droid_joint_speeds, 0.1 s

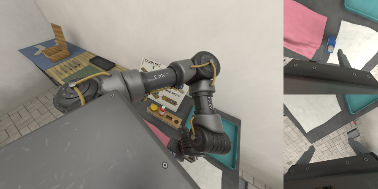R joints 107 51 -123 133 -69 -5 77, 383 -332 200, 0 0 -100, 100 0 0, 110. L joints 91 -11 -117 123 -67 -14 62, 288 5 123, 0 0 -100, 35 -94 0, 46. Torso joints 848. Base. Camera 97 59 718, 39 49 -78, 79 -62 0

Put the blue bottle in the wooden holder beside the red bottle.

[0.00, 0.01, 0.00, 0.01, 0.00, 0.00, 0.00, 0.00, -0.24, 0.00, -0.17, -0.23, 0.06, -0.18, -0.21, 0.58, 0.000, 0.000, 0.000, 0.00]
